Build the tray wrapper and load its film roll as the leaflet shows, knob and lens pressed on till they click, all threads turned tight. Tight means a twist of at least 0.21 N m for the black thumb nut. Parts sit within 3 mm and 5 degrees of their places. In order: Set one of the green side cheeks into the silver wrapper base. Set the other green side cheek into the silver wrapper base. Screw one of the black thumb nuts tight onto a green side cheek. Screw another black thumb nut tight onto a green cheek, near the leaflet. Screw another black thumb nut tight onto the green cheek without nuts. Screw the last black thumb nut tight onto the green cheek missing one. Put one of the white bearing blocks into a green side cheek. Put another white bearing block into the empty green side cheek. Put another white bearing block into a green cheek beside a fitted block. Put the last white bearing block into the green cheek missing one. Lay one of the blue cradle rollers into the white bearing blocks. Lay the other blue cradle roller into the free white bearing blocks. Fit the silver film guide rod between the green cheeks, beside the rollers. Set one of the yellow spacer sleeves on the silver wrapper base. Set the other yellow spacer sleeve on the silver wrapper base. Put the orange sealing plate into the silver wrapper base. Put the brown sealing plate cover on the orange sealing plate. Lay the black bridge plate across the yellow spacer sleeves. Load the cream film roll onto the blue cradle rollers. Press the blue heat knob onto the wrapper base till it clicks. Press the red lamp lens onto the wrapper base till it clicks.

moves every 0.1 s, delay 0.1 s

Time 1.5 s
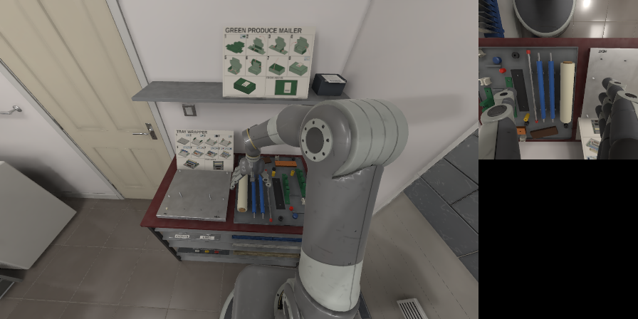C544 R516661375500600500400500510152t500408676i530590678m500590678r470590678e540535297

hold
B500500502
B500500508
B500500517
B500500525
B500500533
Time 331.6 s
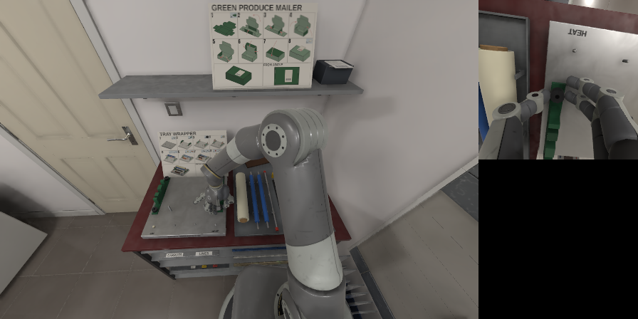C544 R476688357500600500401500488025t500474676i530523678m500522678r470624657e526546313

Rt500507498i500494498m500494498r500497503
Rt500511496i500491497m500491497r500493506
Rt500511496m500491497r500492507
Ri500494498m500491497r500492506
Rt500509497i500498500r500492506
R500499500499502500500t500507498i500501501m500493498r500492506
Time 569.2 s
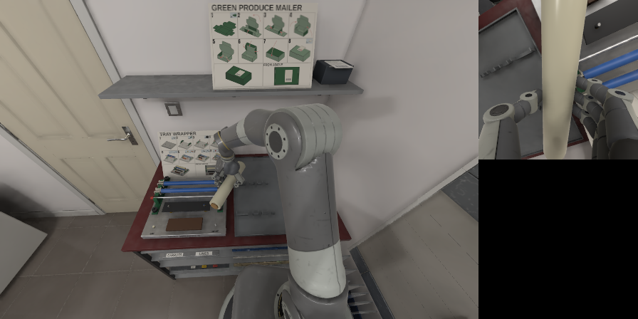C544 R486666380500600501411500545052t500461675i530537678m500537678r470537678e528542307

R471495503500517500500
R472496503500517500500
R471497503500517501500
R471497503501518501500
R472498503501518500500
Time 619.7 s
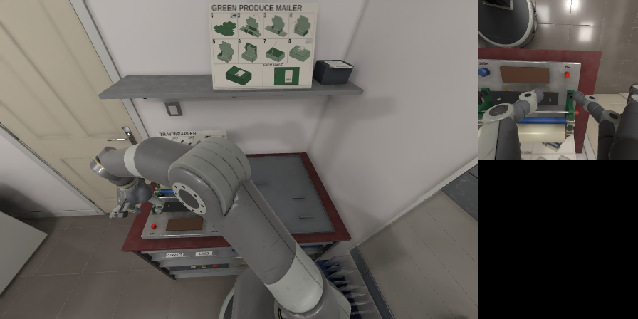C544 R407654333498600500400498497055t500460676i530625656m500538678r470625657e491549291

hold
hold
hold
hold
hold
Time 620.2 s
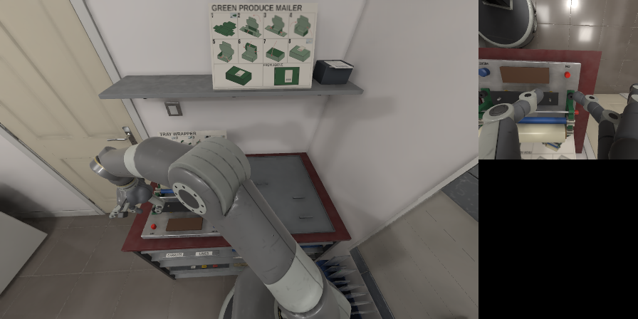C544 R407654333498600500400498497055t500460676i530625656m500538678r470625657e491549291

done
